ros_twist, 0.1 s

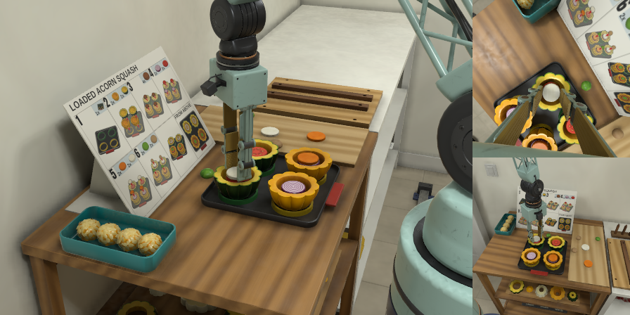R 347 -503 86, 0 0 -100, 40 -92 0, 48. Base. Camera 424 618 713, -6 -88 -48, -100 7 0

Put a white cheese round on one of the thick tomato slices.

twist: {linear: {x: 0.000, y: 0.000, z: 0.000}, angular: {x: 0.00, y: 0.00, z: 0.00}}
gripper: {position: 0.065}
cmd_vel: {linear: {x: 0.000, y: 0.000}, angular: {z: 0.00}}
